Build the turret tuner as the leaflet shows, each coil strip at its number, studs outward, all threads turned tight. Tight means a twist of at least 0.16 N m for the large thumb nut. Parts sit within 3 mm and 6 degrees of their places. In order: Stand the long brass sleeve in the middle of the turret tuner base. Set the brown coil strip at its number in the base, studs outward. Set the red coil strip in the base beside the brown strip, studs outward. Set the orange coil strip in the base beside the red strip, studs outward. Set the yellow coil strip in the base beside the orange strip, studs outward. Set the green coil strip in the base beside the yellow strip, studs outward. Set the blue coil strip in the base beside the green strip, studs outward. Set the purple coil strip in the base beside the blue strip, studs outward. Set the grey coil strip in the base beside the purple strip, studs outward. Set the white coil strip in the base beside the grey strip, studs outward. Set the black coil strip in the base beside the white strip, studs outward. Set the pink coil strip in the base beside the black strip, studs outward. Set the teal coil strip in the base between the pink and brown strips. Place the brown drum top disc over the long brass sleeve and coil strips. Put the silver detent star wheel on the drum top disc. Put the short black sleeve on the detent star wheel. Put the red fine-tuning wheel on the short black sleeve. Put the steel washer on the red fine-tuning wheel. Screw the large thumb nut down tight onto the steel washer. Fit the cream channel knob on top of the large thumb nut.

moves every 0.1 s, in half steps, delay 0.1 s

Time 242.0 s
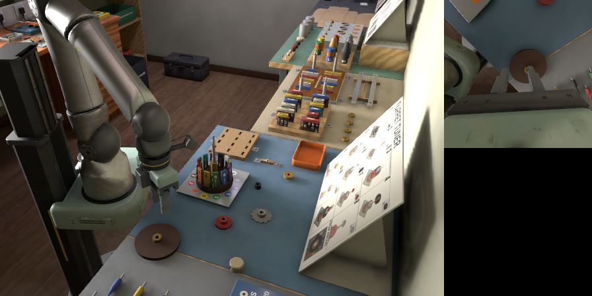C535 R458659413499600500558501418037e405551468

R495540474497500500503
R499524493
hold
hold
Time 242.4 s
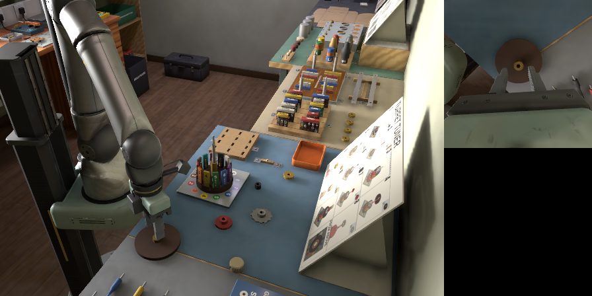C535 R456667405500600500558500418040e415552463

hold
hold
hold
R501512501
R504526501
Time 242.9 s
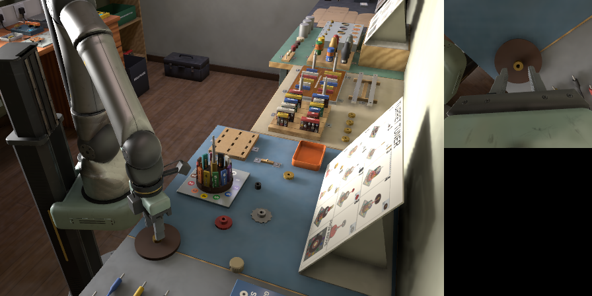C535 R456668406500600500558500418040e416552463

R503530500
R500528500
R500516500
hold
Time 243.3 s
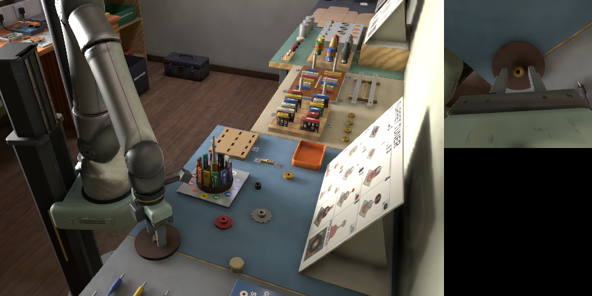C535 R456674406500600500558500418040e420552461

hold
R500500500500498500475
hold
hold
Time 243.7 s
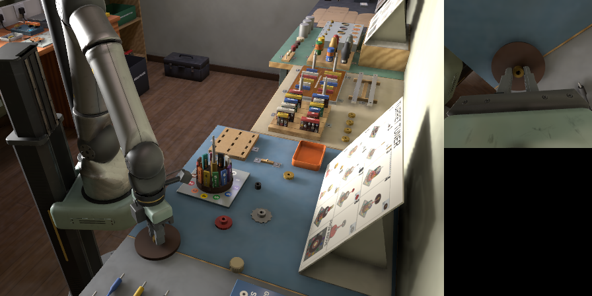C535 R456674406500600500558500419020e421552461

hold
hold
hold
R500486500
R501470501
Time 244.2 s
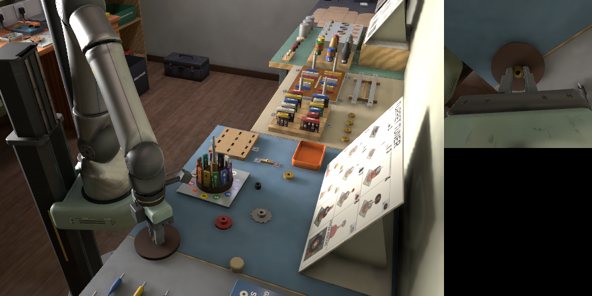C535 R456674406500600500558500419020e421552461

R504444507
R511420514
R519410531
R531412548
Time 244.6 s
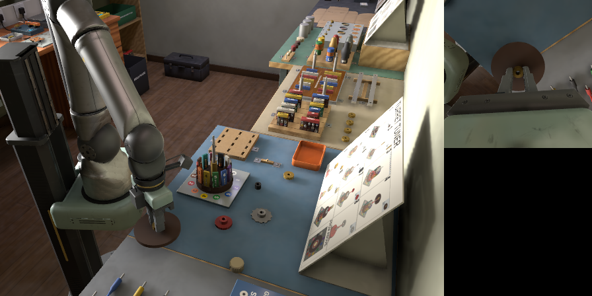C535 R458659408500600499558499419020e406551467

R539424566
R546436575503500500500
R551444581
R554448584
